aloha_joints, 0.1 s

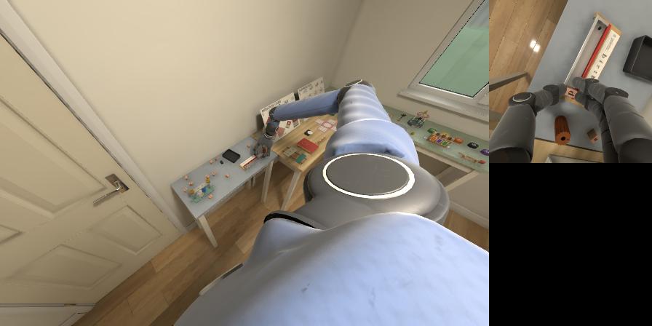R joints 65 73 -100 76 -47 13 71, 652 -726 43, 13 23 -97, 90 38 21, 11, tips 0 -18 177, 15 11 176, -15 18 179. Torso joints 924. Base. Head -43 49. Camera 112 -65 936, 48 -45 -76, -68 -73 0
[1.133, 1.272, -1.742, 1.320, -0.817, 0.230, 1.231, 0.07, 0.000, -0.018, 0.177, 0.015, 0.011, 0.176, -0.015, 0.018, 0.179, 0.924, 0.000, 0.000, 0.000, -0.754, 0.852]

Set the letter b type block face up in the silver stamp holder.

[1.132, 1.272, -1.742, 1.319, -0.814, 0.231, 1.231, 0.06, 0.000, -0.019, 0.177, 0.015, 0.011, 0.176, -0.015, 0.017, 0.179, 0.923, 0.000, 0.000, 0.000, -0.753, 0.851]
